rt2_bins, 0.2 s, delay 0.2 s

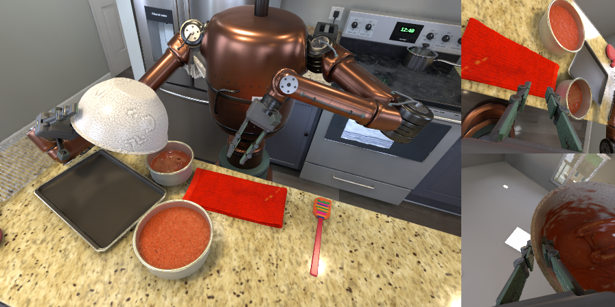R 633 -316 336, 10 80 60, -65 50 -57, 18. L 447 54 136, 43 -36 -83, 2 -91 41, 37. Camera 1029 175 712, -70 -18 -70, -28 96 4

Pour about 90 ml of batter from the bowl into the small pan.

0 125 131 134 122 123 128 254 128 128 128 128 128 128 186
